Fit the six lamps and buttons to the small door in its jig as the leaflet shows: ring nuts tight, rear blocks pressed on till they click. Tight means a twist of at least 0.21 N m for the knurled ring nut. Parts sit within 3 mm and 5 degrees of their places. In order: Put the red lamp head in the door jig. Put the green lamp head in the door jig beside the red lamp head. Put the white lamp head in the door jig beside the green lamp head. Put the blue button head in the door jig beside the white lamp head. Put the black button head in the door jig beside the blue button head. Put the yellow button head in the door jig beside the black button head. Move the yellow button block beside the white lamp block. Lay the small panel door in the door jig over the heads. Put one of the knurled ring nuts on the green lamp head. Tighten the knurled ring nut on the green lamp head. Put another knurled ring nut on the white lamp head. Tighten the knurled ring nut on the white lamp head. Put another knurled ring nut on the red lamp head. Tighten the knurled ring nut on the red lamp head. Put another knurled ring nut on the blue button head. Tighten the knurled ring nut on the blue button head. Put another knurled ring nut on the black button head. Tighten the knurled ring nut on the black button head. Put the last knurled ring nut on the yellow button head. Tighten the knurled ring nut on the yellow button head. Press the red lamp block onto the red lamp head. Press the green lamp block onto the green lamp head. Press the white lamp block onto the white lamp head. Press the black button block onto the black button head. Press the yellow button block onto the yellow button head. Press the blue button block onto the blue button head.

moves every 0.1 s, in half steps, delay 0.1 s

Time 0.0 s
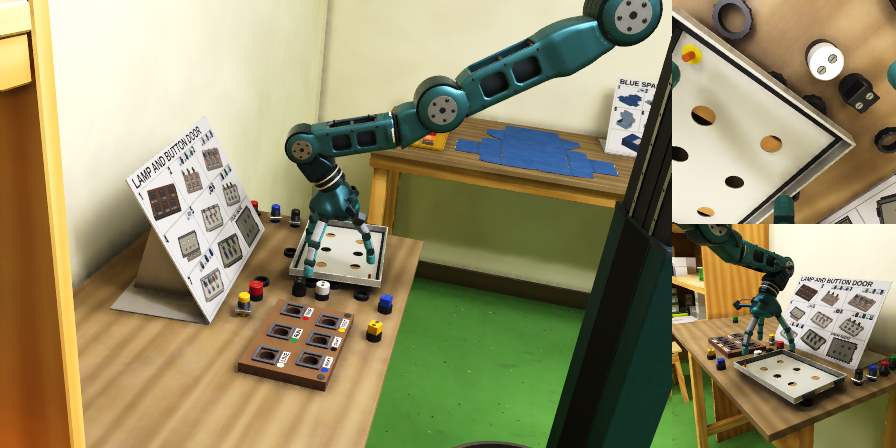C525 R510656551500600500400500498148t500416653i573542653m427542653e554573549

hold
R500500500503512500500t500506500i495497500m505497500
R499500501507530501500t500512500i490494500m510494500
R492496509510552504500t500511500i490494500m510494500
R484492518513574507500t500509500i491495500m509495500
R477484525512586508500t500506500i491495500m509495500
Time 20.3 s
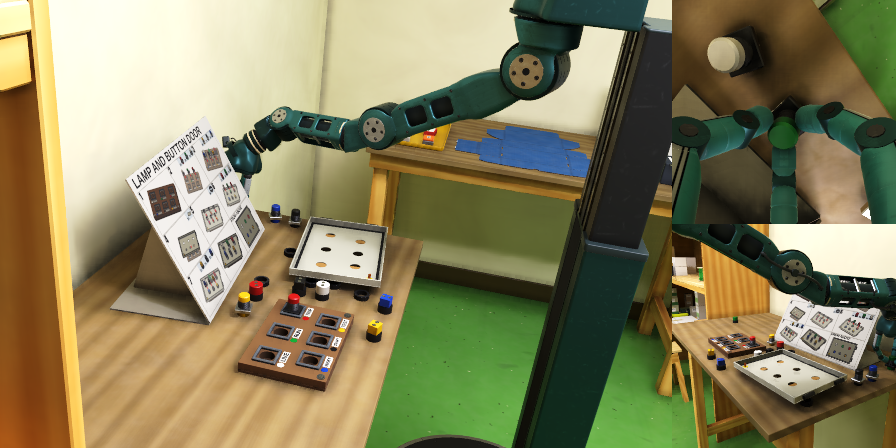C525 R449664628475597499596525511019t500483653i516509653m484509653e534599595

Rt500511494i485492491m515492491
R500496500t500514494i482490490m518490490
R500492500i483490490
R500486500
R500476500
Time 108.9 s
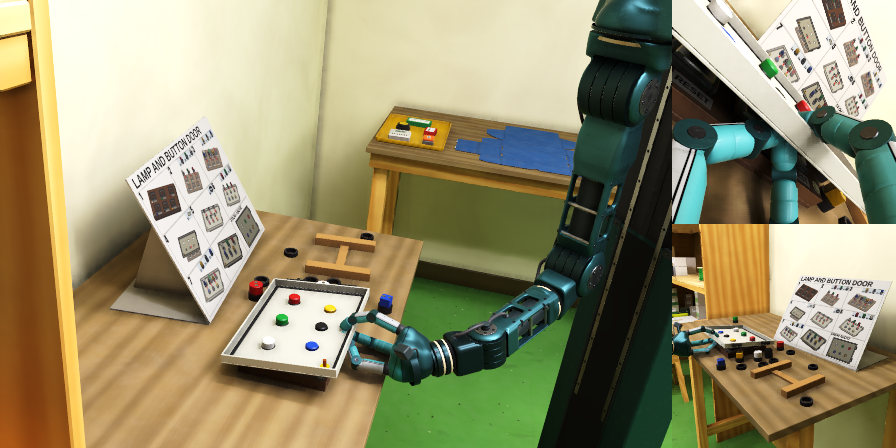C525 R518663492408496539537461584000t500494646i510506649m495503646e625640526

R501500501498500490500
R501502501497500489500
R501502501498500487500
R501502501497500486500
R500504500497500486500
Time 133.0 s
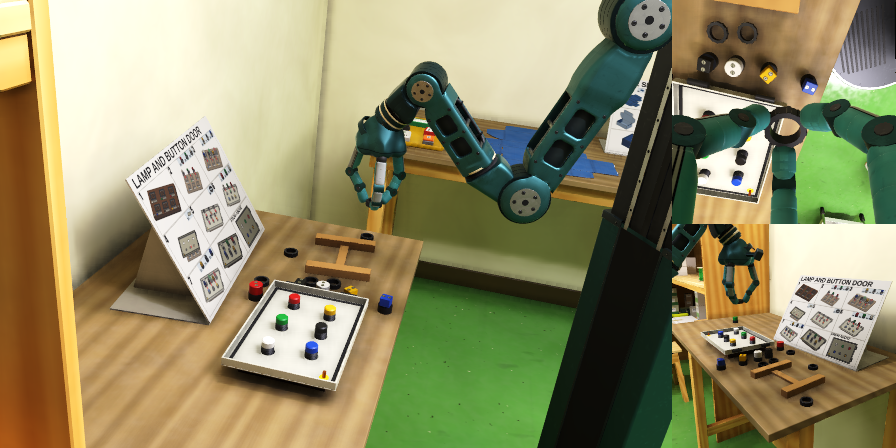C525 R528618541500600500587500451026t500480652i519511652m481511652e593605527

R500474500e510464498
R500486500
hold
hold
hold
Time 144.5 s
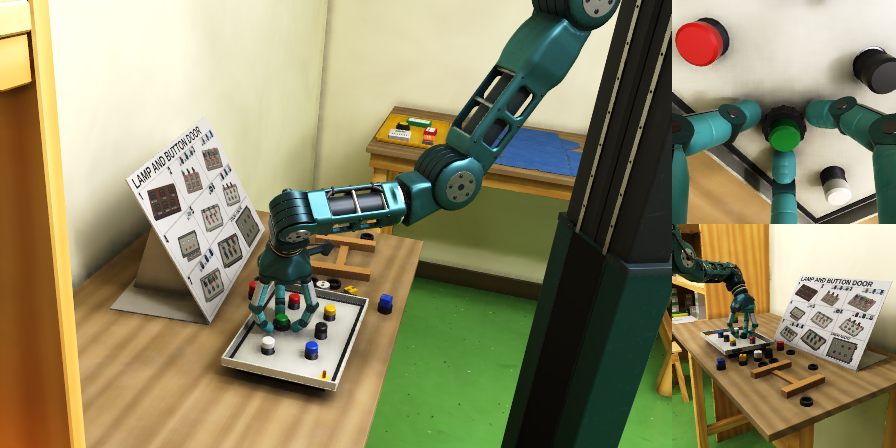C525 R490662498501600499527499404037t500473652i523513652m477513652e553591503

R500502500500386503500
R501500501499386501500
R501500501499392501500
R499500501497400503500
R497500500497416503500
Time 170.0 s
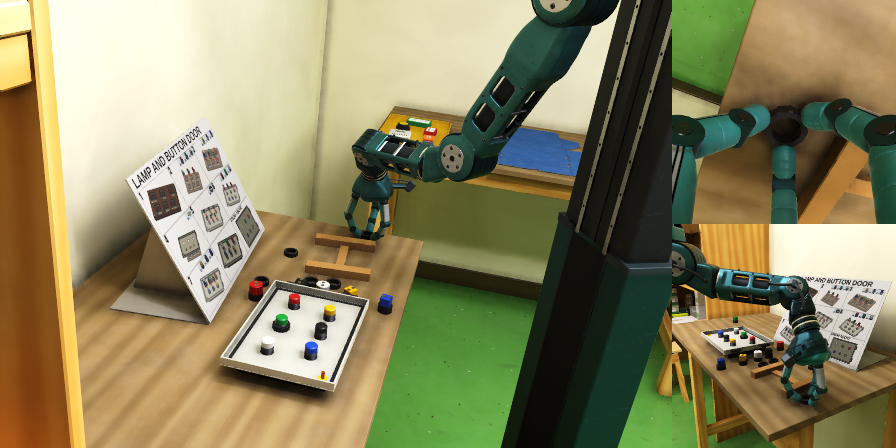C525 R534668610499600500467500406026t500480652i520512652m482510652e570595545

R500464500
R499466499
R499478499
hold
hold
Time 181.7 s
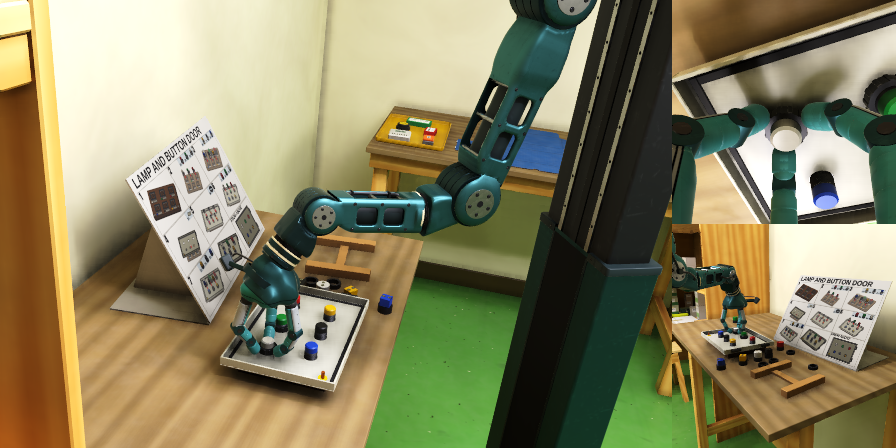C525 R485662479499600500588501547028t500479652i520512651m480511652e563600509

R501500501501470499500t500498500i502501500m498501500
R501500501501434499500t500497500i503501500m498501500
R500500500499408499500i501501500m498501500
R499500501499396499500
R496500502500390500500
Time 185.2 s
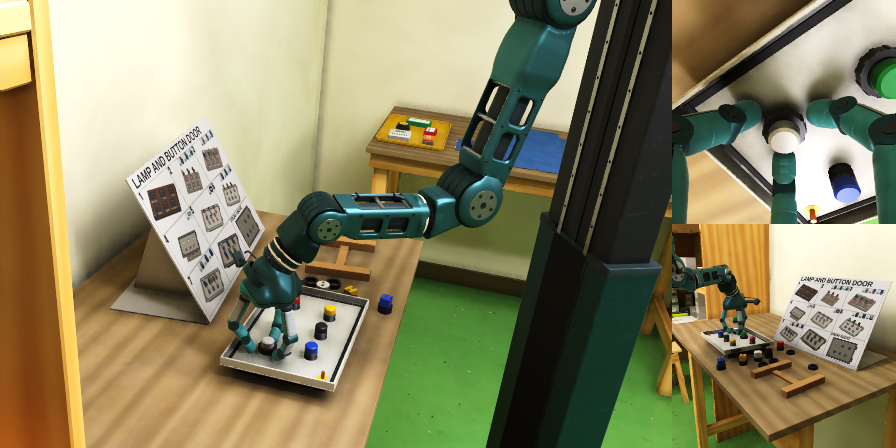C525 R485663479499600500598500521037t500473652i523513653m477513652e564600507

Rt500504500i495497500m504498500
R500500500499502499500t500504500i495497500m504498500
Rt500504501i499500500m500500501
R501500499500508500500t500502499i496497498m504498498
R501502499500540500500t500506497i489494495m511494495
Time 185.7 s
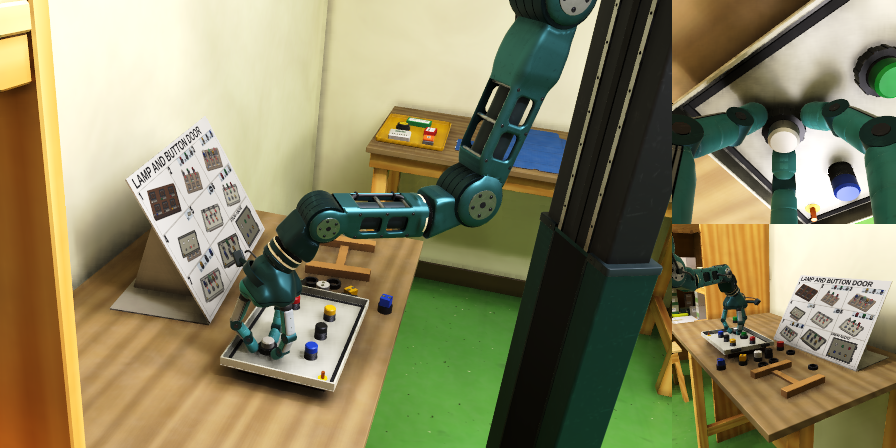C525 R485663479500600500598500520029t500478653i520511653m480512653e564600507

R503502500501574499500t500510495i484491492m515491492
R501500499501596499500t500508496i488493494m511494495
R500500500500608500500t500510496i488493494m512493494
R500500500500612500500t500511495i486492493m513492493
R500500500500614500500t500512495i485491492m515491492
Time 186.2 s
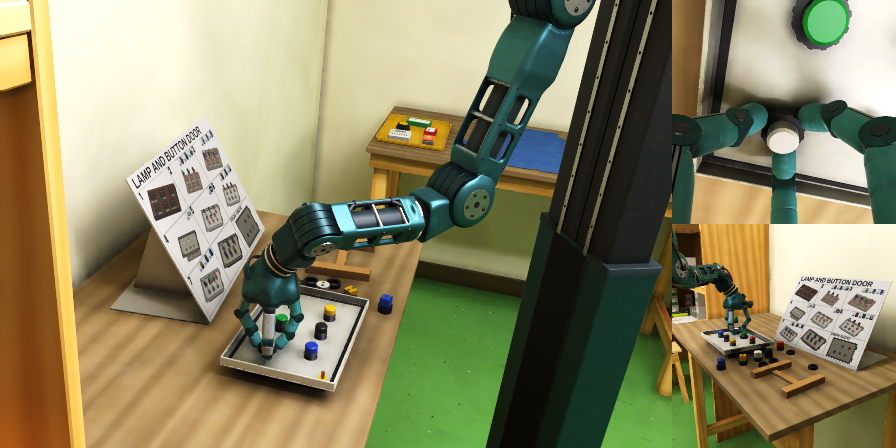C525 R486663479500600499583499444026t500478652i518510652m482511652e559598502

R499500499500614500500
R499500499501614499500
R500500500501614499500
R500500500500614500500
R500500500499614499500
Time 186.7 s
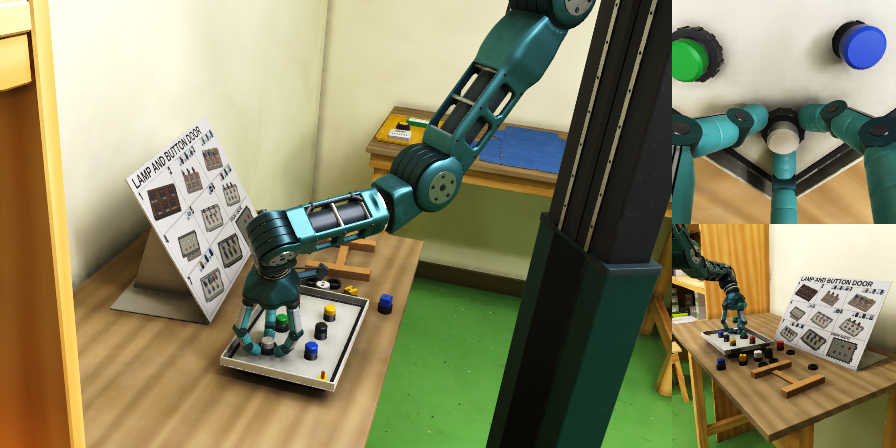C525 R486663479499600500491500400025t500478652i518510652m482511652e542589493

R500498500499614499500
R500498500501612499500
R500498500501614499500
R500498500499614499500
R499498501497612500500
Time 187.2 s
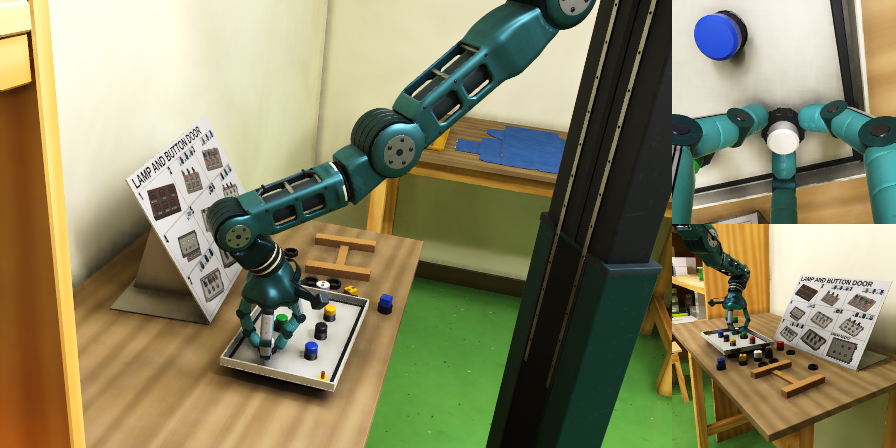C525 R485663479500600501408500461025t500478652i518510652m482511652e525576492

R501500501499612501500
R501500501500612500500
R500500500499614499500
R500500500497614500500
R501500501499614501500
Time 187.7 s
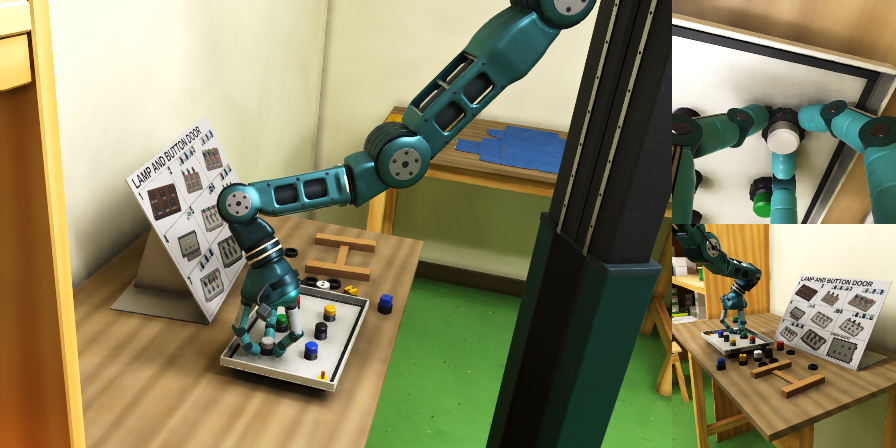C525 R485663479500600501421500562025t500479652i518510652m482511652e531584503

R501500501500612500500
R501500501500614500500
R501500501500614500500
R503500500500614503500
R503500500501612501500
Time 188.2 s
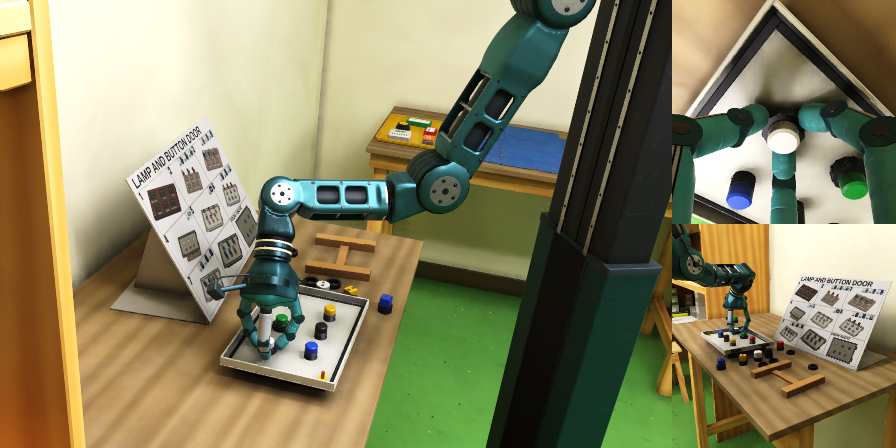C525 R485663479501600500516500599025t500479652i518510652m482511652e550596509

R503500500501608501500
R503500500501602501500
R501498499500584503500
R500498500500546503500
R500498500501514501500
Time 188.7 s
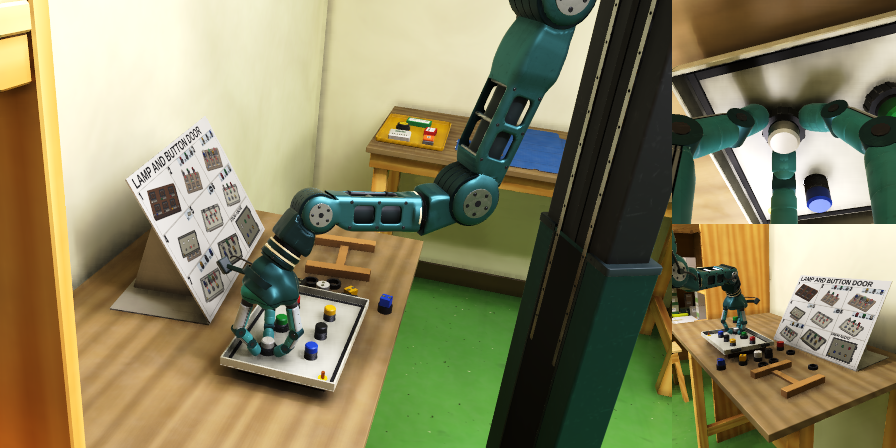C525 R485663479500600499587500550025t500479652i518510652m482511652e563600509

R500498500501502501500
hold
Rt500507497i490494495m510494495
R500496500t500502499i498498499m502498499
R500494500t500499500i501500500m499500500
R500494500500498500500t500499500i501501500m499501500
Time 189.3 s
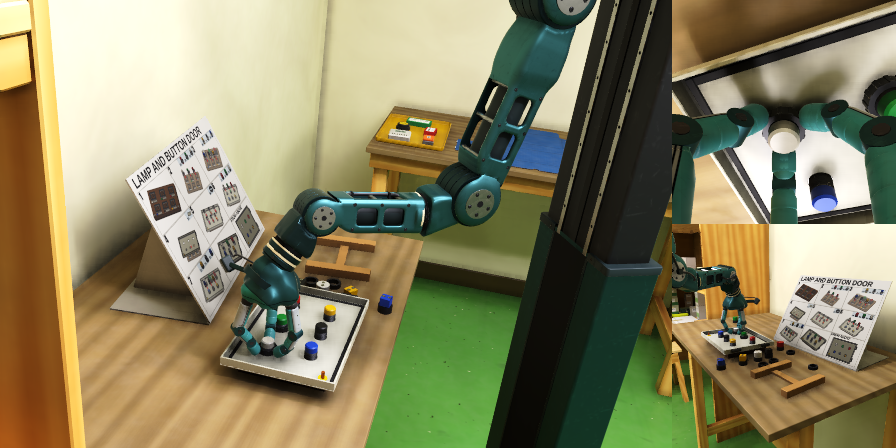C525 R485663479500600500588500548027t500478652i519511652m481511652e564600509

R500496500500486500500t500498500i501501500m499501500
R501498501501452499500t500497500i501501500m498501500
R501500501501420499500i502501500m498501500
R500502500500400500500
R499502501500390500500i502501500m498501500
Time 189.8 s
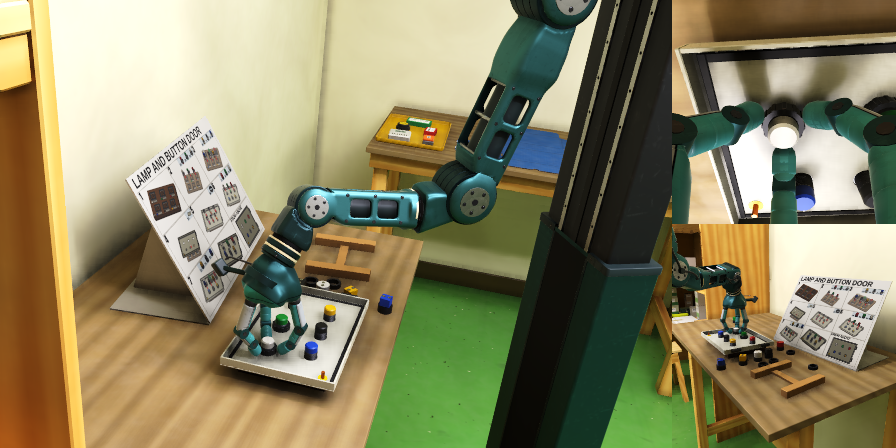C525 R486662479500600500567499574033t500475652i521512653m479512652e561599509

R497500500500386500500t500499500
R497500500499386499500
R500500500499386499500
R500500500500386500500
R500500500501386499500
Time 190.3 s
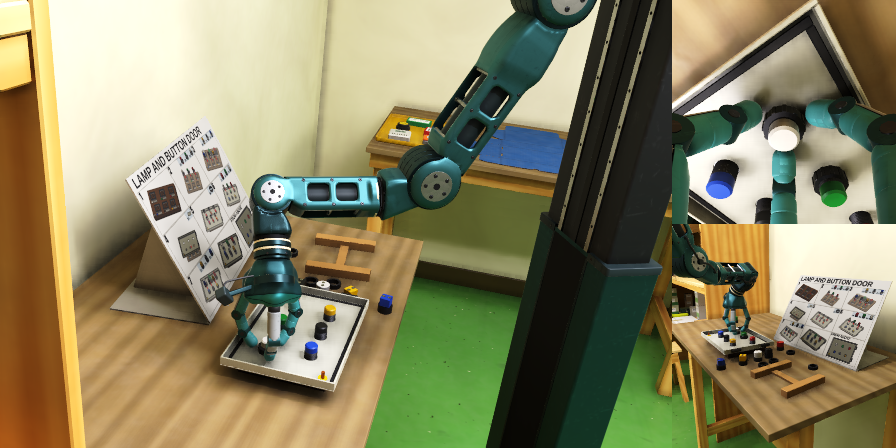C525 R485662479499600500469500595036t500473652i523513653m477513652e544593508

R500500500501384499500t500499500
R500500500501386499500
R500500500503386500500
R500500500503386500500
R500500500503386500500
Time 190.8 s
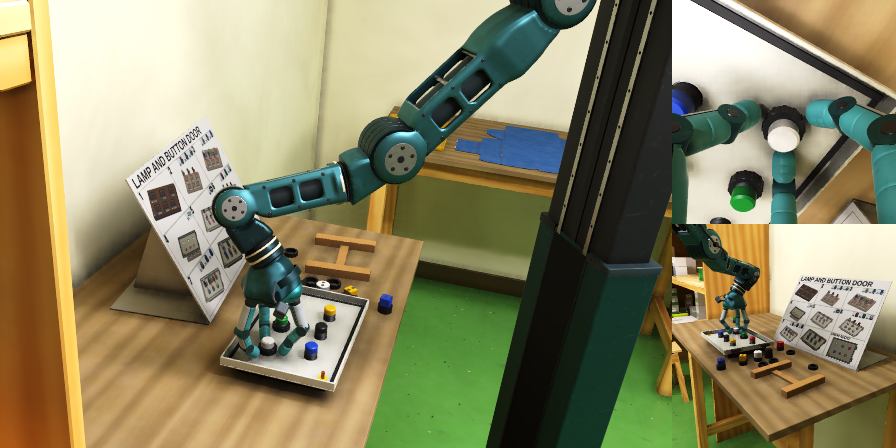C525 R485662479499600499402499518037t500473652i523513653m477513652e527580499

R500498500503386500500
R501500499501390499500
R501500499500424500500
R500500500501470501500
hold
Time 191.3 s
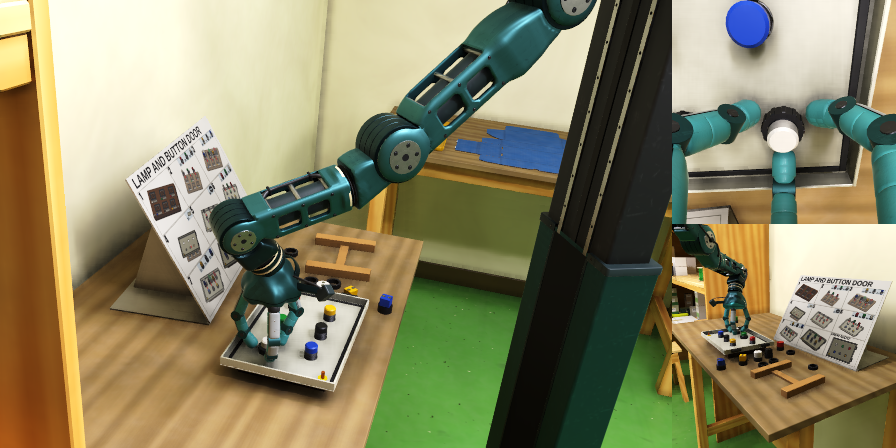C525 R486662479501600499429500430037t500472652i523513653m477513652e528578491

R499500501
hold
hold
R500502500t500501500i498499499m501499500
Rt500504500i495497499m504498500
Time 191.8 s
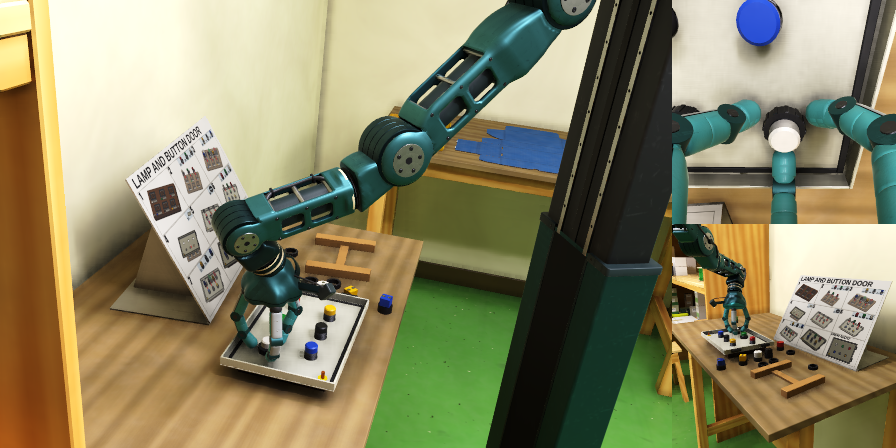C525 R486662479500600500431500428037t500472652i523513653m477513652e529578491

R499502499i495497500
R497502500500502500500t500504500m504498500
Rt500504500i501500500m501500500
R500500500500510500500t500499501i499499500
R500502500500548500500t500504498i492496497m507496497
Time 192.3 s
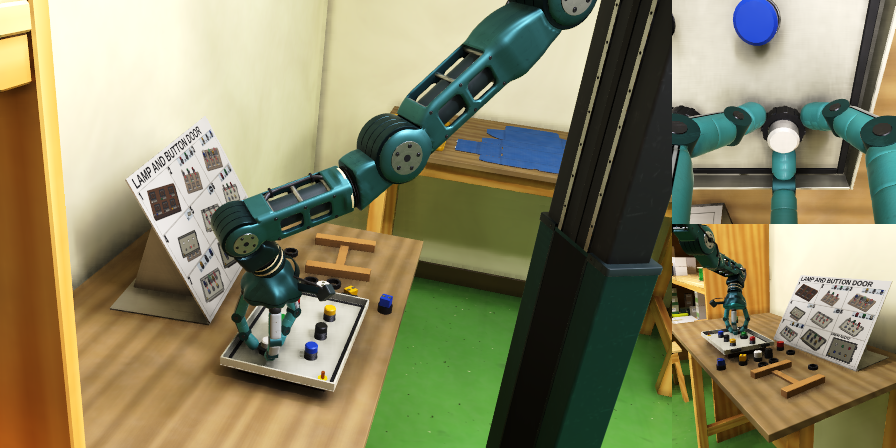C525 R485663479500600500430500429029t500477652i520511653m480512653e528577491

R500502500500590500500t500508496i486492494m513493494
R499500501500610500500t500510496m513492494
R500500503500614500500t500510496i487492493m514492493
R500500503499614501500t500511495i486492492m515491492
R501500501497614500500t500512495i485491492m516491492
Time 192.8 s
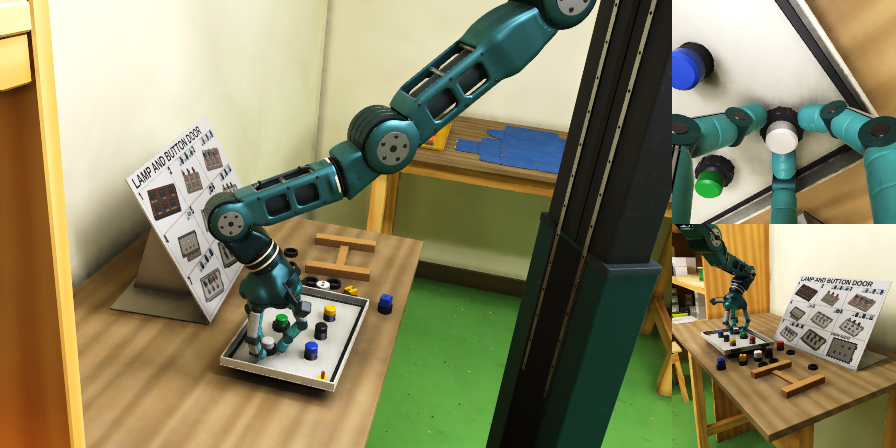C525 R485663479500600501400500499026t500477652i517510652m481511652e525577497

R501500501497616500500
R501500501497614500500
R501500501499614501500
R503500500500616500500
R503500500499614501500
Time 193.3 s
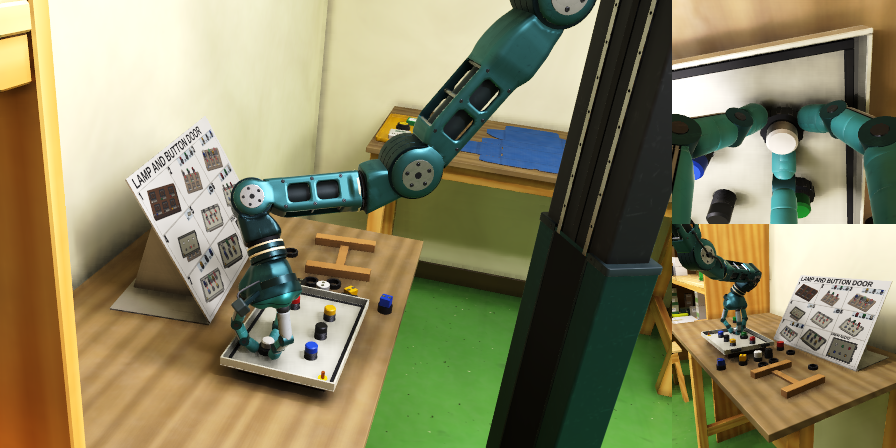C525 R485663479500600501451499587026t500478652i517510652m481511652e540590507

R501500499499614501500
R501500499499614501500
R501500499500614503500
R501500499500608503500
R501500499500598503500
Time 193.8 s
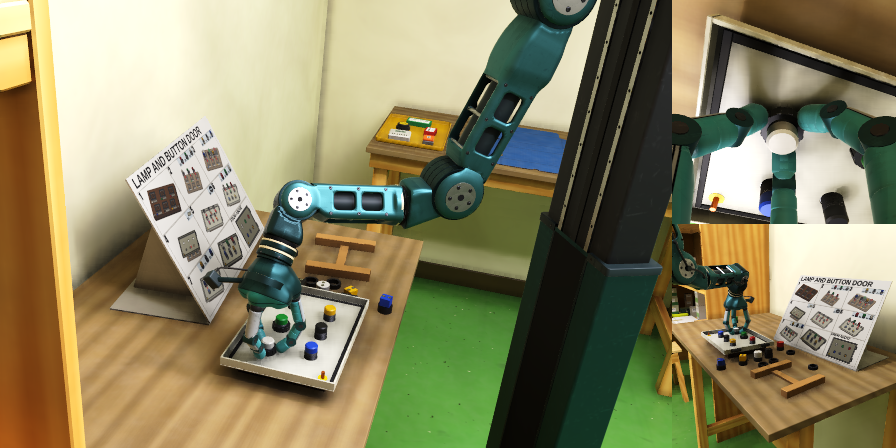C525 R485663480501600500553499585026t500478652i517510652m481511652e558599509

R500500497500570503500
R500500497500532503500
hold
hold
Ri486492493m515491493
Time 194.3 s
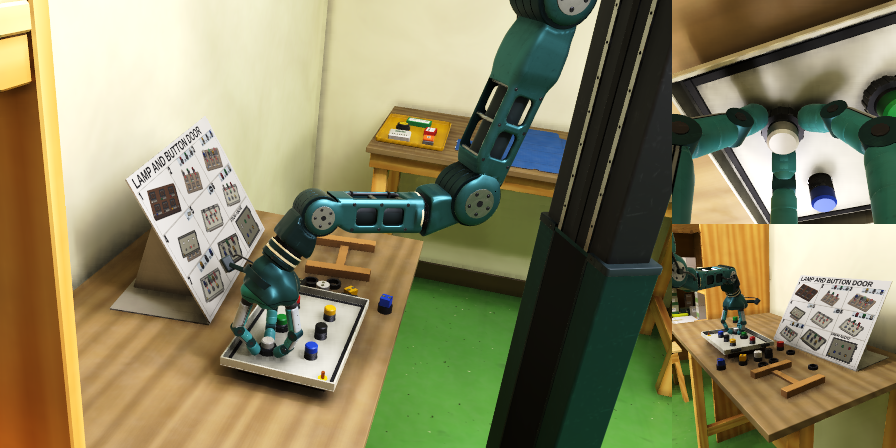C525 R485663480500600499588500547026t500478652i518510652m481511652e563600509

R499498499t500505498i493496497m507496497
R499496499t500499500i499500500m500500501
R499494499500498500500i501500500m499501500
R499496499500492500500t500498500i501501500m499501500
R500498500501460501500t500498500i501501499m498501499
R501500501501426501500t500497500i501501499m498501499
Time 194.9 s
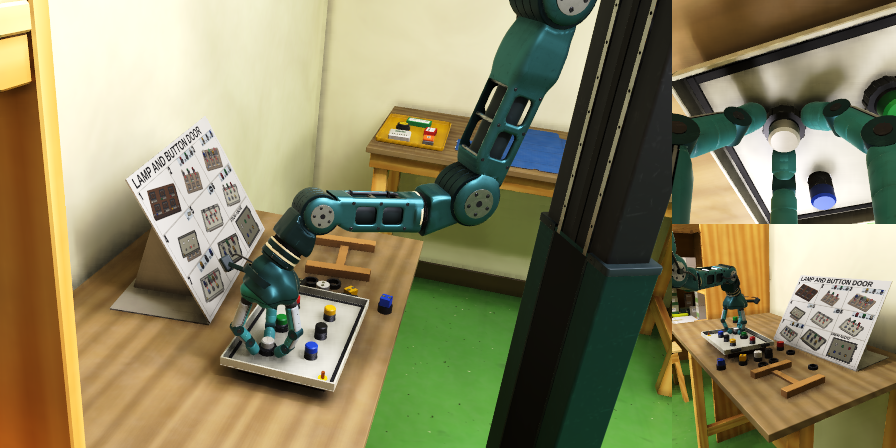C525 R485663479500600500587500550030t500477652i520512653m480512653e563600509

R500500500500406500500t500499500
R499500501499396499500
R497500500500390500500i502501500m499501500
R497500500500388500500
R497500500500388500500t500499500
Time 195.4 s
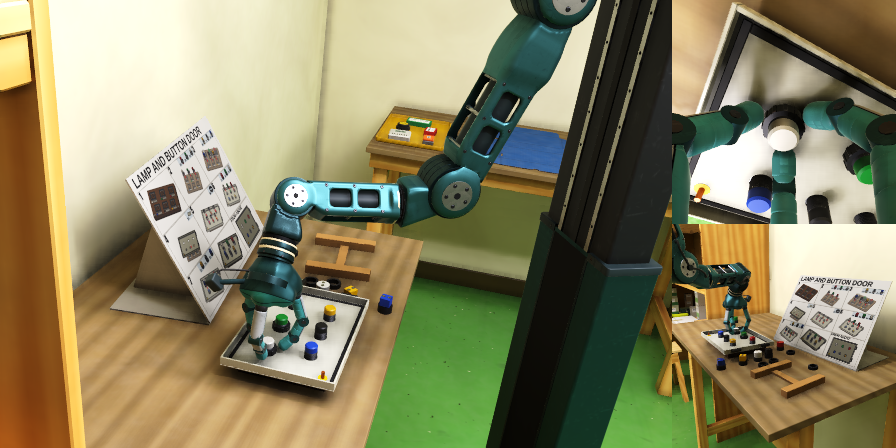C525 R486663479500600500519500598034t500475652i521512652m478513652e553597509

R500500500501390499500
R500500500501390499500t500498501m499501501
R500500500501390499500
R500500500501390499500i501500500
R500498500501390499500
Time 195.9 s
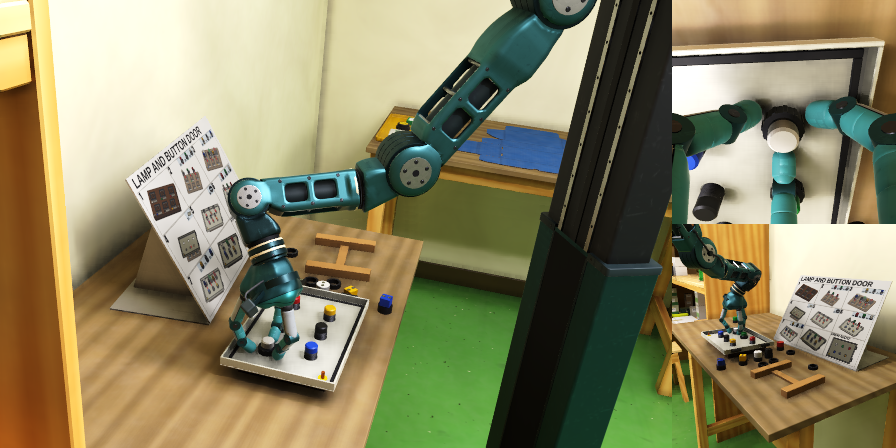C525 R485663479499600500424499566037t500473653i523513652m476514653e535587505

R500498500501390499500
R500500500501390499500
R501500499500388500500
R500498497500388500500
R500500500501390501500
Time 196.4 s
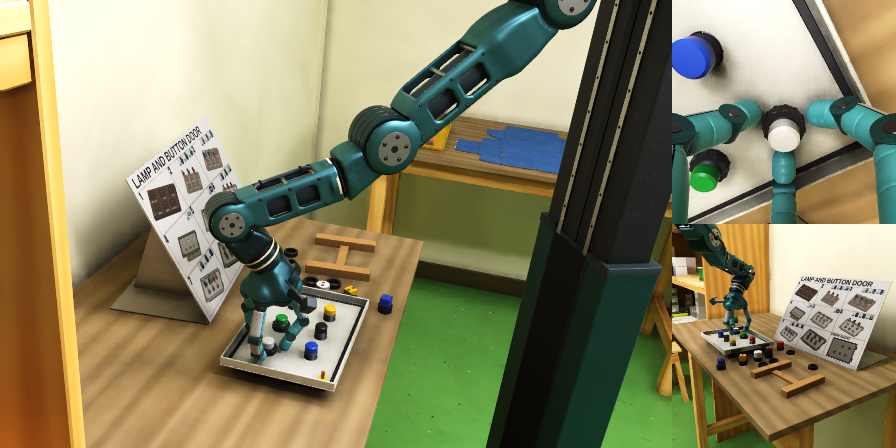C525 R485663479500600499405500468038t500473653i523514652m476514653e525576494

R500500500501390501500
R501502499501390501500
R501502499501390501500
R500500500501390501500
R500500500500388503500
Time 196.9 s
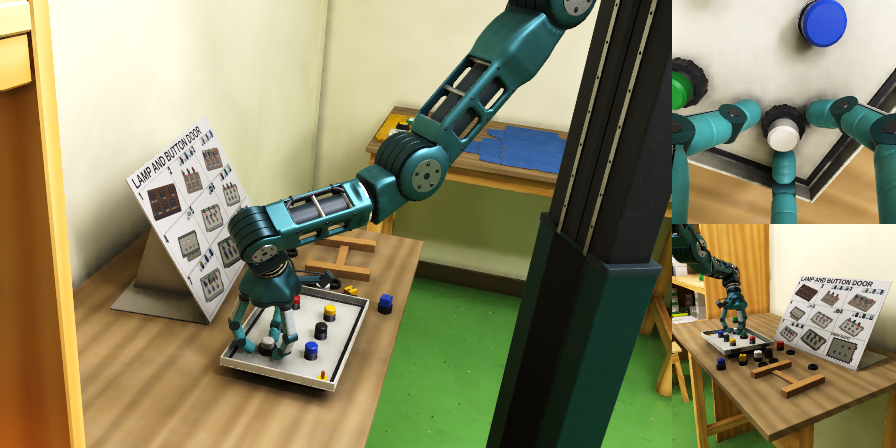C525 R485663479501600500480500402038t500473653i524514652m476514653e537585491

R503502500499390501500
R503502500499390501500
R500500500499390501500
R500500500499390501500
R501502501499392501500
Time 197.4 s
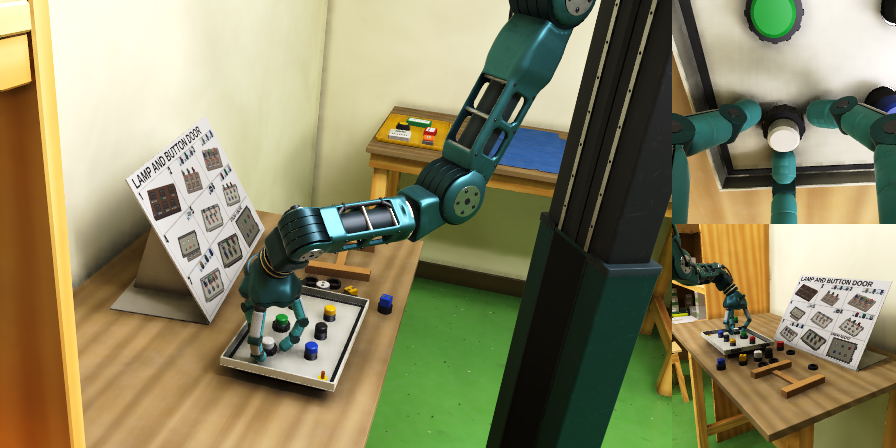C525 R485663479501600500575499433038t500473653i524514652m476514653e555596499

R501502501499396501500
R499500501499418501500
R497500500499460501500
R499500499499490501500
hold
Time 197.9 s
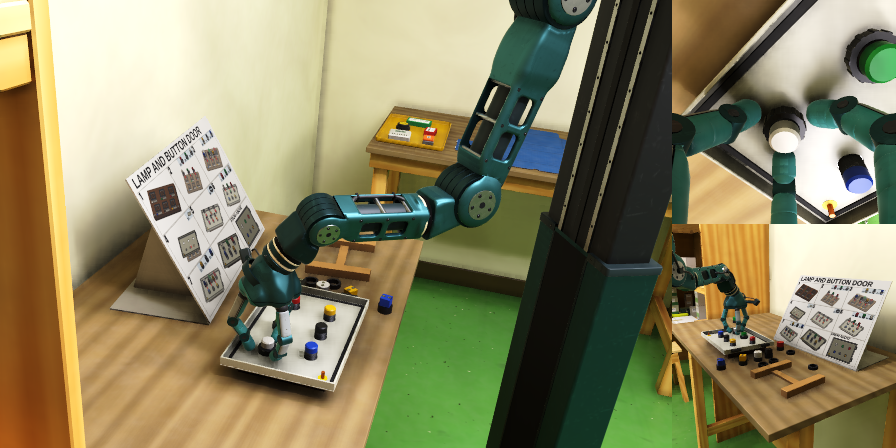C525 R485663479500600500600500505038t500473653i524514652m476514653e563600506

hold
R503500500t500506500i497498501m505497500
R504502501i492495501
Rt500506500i491495501m505497500
R500502500500502500500t500501500i495497500m505497500
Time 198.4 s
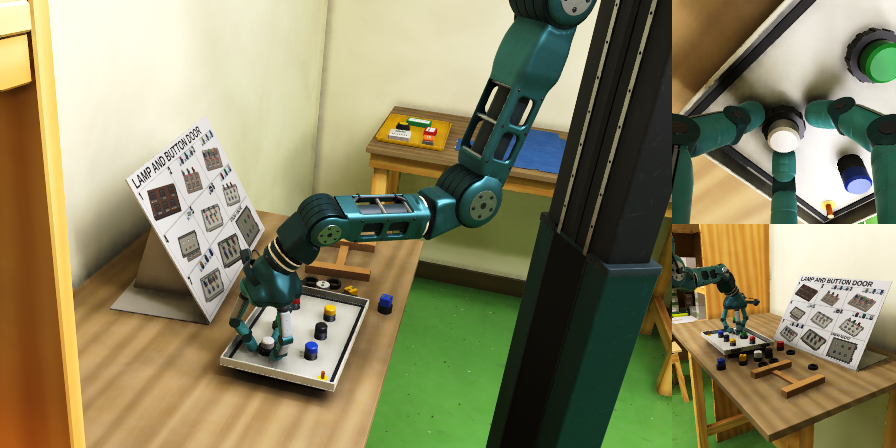C525 R486663479500600500600500505031t500476653i521512653m479512653e564600507

Rt500507497i493496496m508496496
R501504499t500518491i479488487m521488487
Rt500527485i469482477m531482477
R500504500500502500500t500528484i468481476m532482477
Rt500530483i465480473m534480474
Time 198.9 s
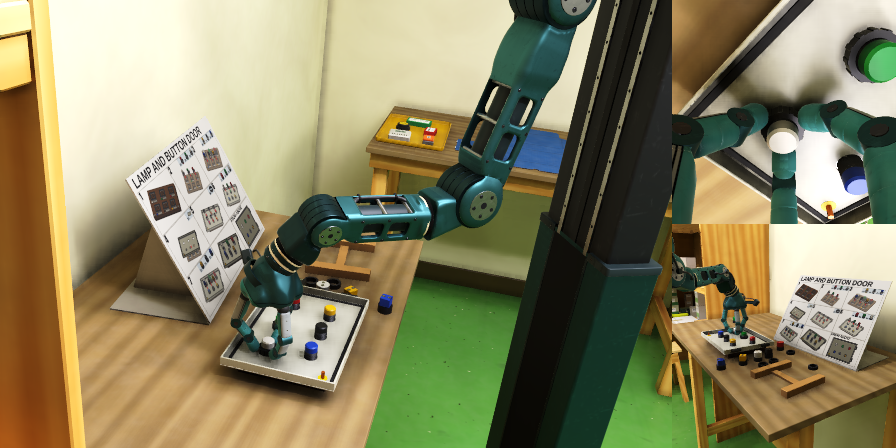C525 R486663479500600500600500505025t500479652i518510652m482510652e564600507

R500504500500508500500i465480473
R500504500499540499500t500530483
R501504499499574499500
R501504499501592499500
R501504499501596499500
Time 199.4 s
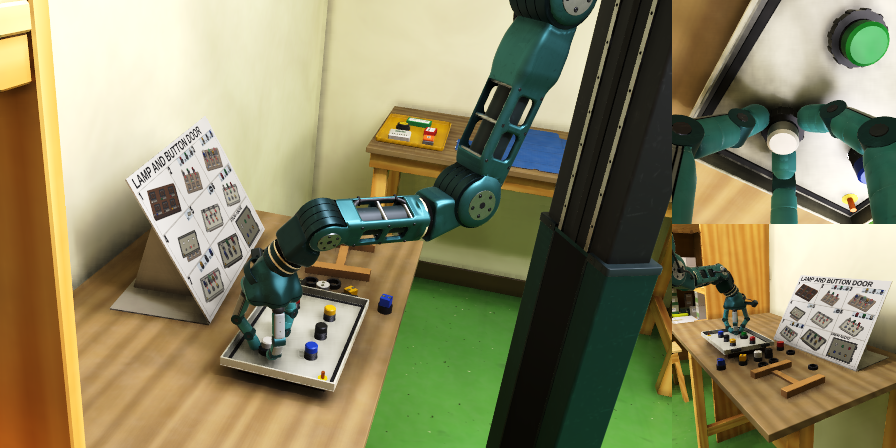C525 R486663479500600499597500476024t500479652i517510652m482510652e562599505

R500504500500596500500
R500504500500596500500m535480473
R500506500501596499500
R500506500500594497500
R500506500499594499500
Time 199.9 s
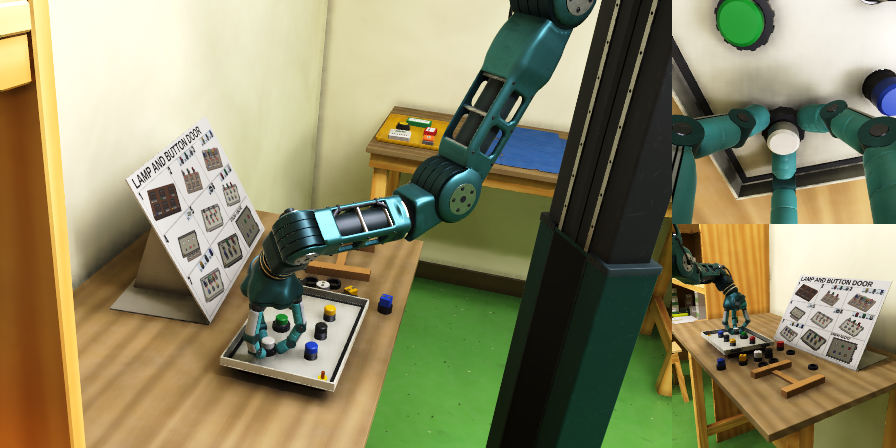C525 R486663479499600500543500410024t500480652i517510652m482510652e550593496

R500506500500594497500
R500506500500596497500
R500506500500596500500
R500504500500594500500t500525485i469482476m531482476
R500506500499594499500m531482477
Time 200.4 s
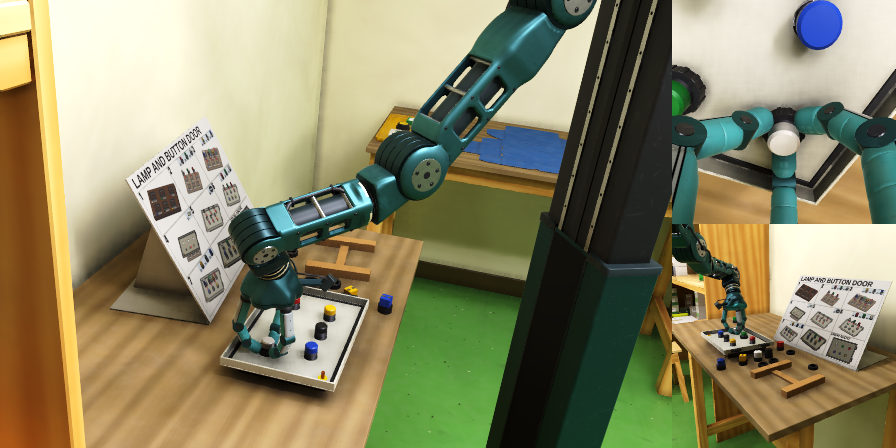C525 R486663479499600500458500409019t500482651i515509651m484509651e534583491

R500506500499596499500m531482476
R500506500499594499500m531482476
R501506501499594499500
R500506500499594499500i468482475
R500506500499594499500t500526485i468481475m533481475
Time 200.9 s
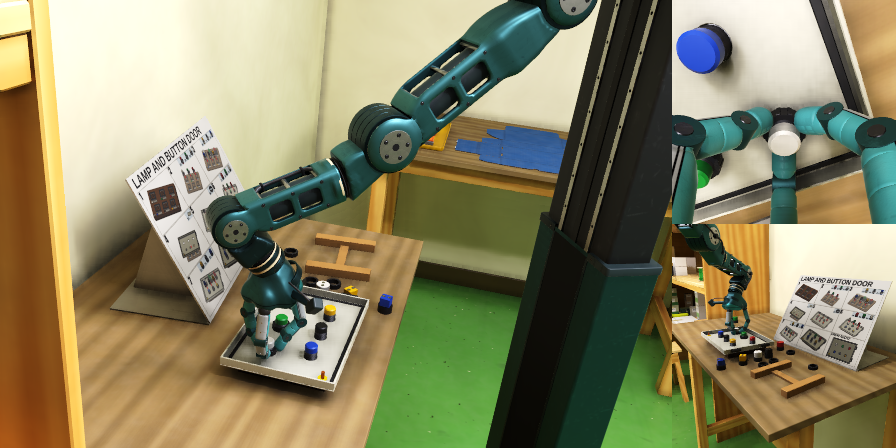C525 R486663479499600501403499475019t500483650i515509651m484509651e524575494

R501506501497594500500
R501506501499594501500
R501508501500592500500i467481474
R501508501499588499500
R501508501497580500500
